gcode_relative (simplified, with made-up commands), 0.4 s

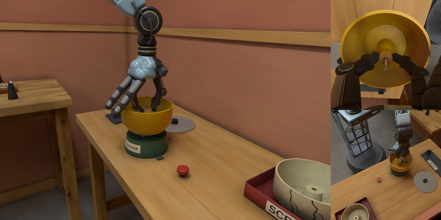R 700 0 161, 0 0 -100, -99 16 0, 27, tips 0 -27 176, 30 125 157, 0 23 179, -30 126 155. Camera 225 -576 420, 66 67 -34, 72 -69 3

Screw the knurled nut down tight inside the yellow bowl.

G91 G1 X0.2 Y0.4 Z-0.2 A-0.1 B0.2 C-4.4 S10.8
M100 (thumb) 0.0 5.2 -0.7
M100 (middle) 0.0 -5.6 -2.1
